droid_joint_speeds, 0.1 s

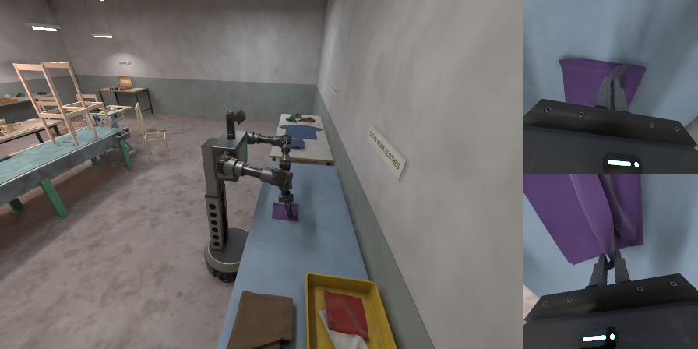R joints 90 17 -117 101 -62 -13 84, 512 -136 99, 15 0 -99, 99 -1 15, 13. L joints 91 1 -117 95 -63 -10 93, 496 29 104, 15 0 -99, 99 0 15, 4. Torso joints 815. Base. Camera 506 -1493 1180, -13 85 -50, 99 16 2

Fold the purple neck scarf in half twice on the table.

[-0.13, 0.04, -0.06, 0.23, 0.08, -0.45, 0.16, 0.90, -0.12, -0.04, -0.08, 0.20, 0.00, -0.40, 0.23, 0.99, 0.000, 0.000, 0.000, 0.00]
